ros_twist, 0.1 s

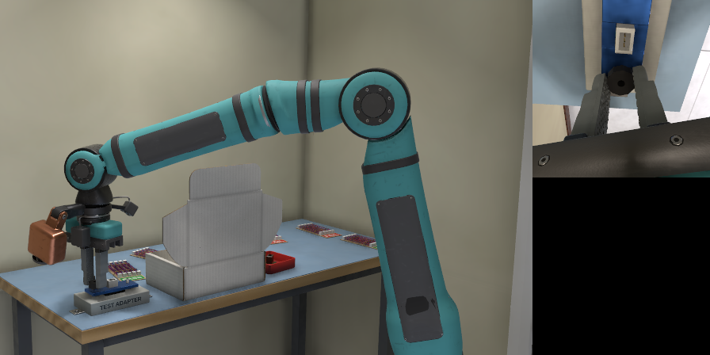R 721 29 58, 0 0 -100, -95 32 0, 23. Camera 77 1273 498, 23 -96 -17, -97 -24 2

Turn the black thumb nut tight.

twist: {linear: {x: 0.000, y: 0.000, z: 0.000}, angular: {x: 0.00, y: 0.00, z: -1.95}}
gripper: {position: 0.000}
